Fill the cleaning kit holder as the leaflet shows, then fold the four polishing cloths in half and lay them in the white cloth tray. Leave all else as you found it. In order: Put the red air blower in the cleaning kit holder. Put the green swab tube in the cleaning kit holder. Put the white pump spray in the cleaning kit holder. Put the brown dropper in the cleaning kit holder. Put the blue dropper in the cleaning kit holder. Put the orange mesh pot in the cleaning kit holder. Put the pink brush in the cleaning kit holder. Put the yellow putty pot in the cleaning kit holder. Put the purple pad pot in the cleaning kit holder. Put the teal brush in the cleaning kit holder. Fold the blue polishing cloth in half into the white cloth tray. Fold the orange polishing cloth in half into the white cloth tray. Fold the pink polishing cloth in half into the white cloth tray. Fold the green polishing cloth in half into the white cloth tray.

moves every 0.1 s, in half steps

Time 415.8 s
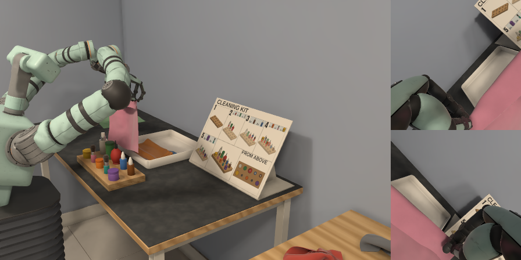C518 R440589619500600500581500559000t509542600i517533602m504552603e439564535 L411589659500600500419500442000t515472604i517465603m506463605e331564686

hold
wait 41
R498500500 L500500500
R498506500 L501504504
R498514500 L503510507
R498522500 L505520505
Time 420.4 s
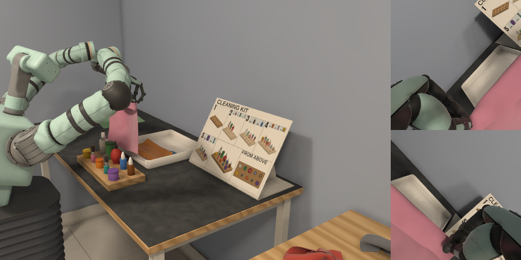C518 R440591619500600500581500559000t509542600i517533602m504552603e440565535 L411590660500600500419501442000t515472604i517465603m506463605e331566686

R500530500 L509530506
R502536502 L512534510
R512536510 L520530516
R523530518500500498500 L529522521500500498500
R529522521503500496500 L534518524
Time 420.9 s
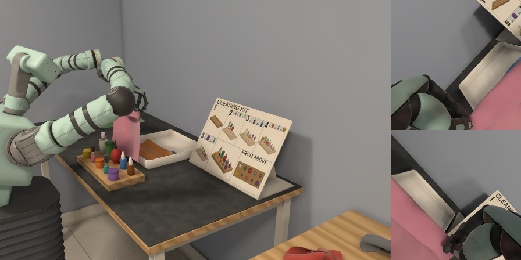C518 R443601622500600500581500559000t509542600i517533602m504552603e443570537 L417599664501600500419501442000t515472604i517465603m506463605e335571688

R532518524 L534516524503500496500
R534516524502500498500 L534516524
R534514524503500496500 L534516524503500496500
R535516522 L532518524
R532520524503500496500 L532520524503500496500
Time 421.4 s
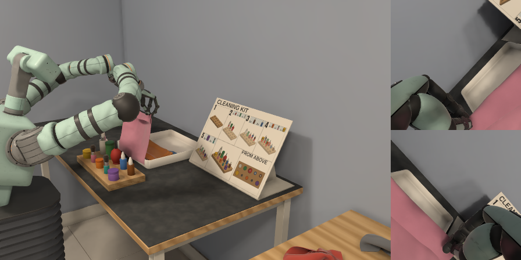C518 R453606629502600501581498559000t509542600i517533602m504552603e445576541 L427604671503600502419503442000t515472604i517465603m506463605e340577688

R530520524 L532524524503500494500
R531522522503500496500 L530524524503500494500
R531524522505500495500 L529524521503500496500
R529524521505500495500 L529524521503500496500
R529524521503500494500 L531524522503500494500
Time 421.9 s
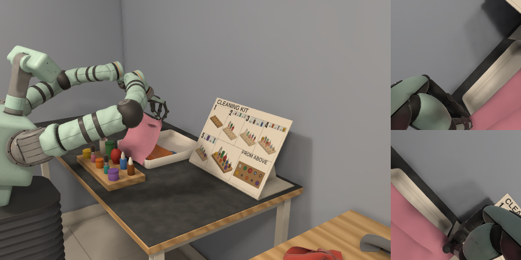C518 R462613636505600504581493558000t509542600i517533602m504552603e447582546 L437612678506600504419507442000t515472604i517465603m506463605e345584688

R531524522503500494500 L531526522503500494500
R529526521 L529526521505500495500
R529526519505500497500 L527528521
R527528519505500495500 L527530519503500494500
R525530519505500493500 L527532519503500494500
